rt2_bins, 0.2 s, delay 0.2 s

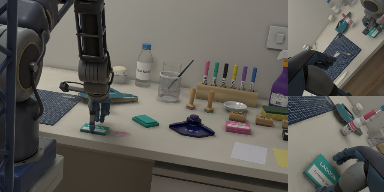R 791 -151 25, 0 0 -100, 100 0 0, 62, tips 13 3 105, 20 77 106, 5 78 105, -8 34 55. L 591 42 232, 0 0 -100, -100 0 0, 81, tips 13 10 103, 18 -89 104, 3 -89 105, -11 -90 102. Camera -485 -483 531, 94 15 -30, 19 -98 10

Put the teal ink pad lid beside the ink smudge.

0 128 128 125 128 128 128 49 128 128 128 128 128 128 128 128 128 128 128 128 128 128 128 128 128 128 0 128 128 128 128 128 128 128 128 128 128 128 128
